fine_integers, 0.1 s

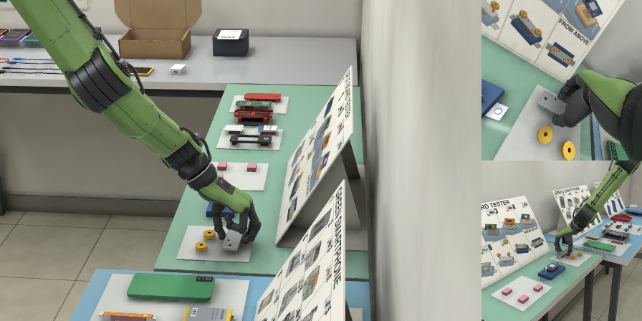R 174 -576 23, 0 0 -100, -1 -100 0, 36, tips 15 21 125, 24 71 125, 6 72 125, -10 40 66. Base. Camera -1255 -899 869, 89 19 -42, 20 -98 -2
17363,-57609,2291,31413,-88,20,3554,1511,2098,12455,2363,7141,12522,615,7163,12533,-973,4028,6561,0,0,0

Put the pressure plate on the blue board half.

17348,-57621,2307,31408,-89,19,1655,1510,2603,12456,2365,6644,12525,615,6602,12536,-971,4028,6571,1,0,0
